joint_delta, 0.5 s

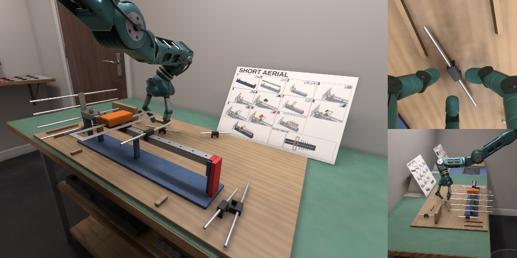R joints -7 47 39 33 -109 59, 561 113 73, 0 0 -100, 68 -73 0, 38, tips 0 -27 153, 24 14 153, -23 13 152. Torso joints 728. Base. Camera 65 -361 315, 77 51 -38, 56 -82 5

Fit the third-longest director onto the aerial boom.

R500497525504482513499t500500500i500500500m500500500 T480 B500500500
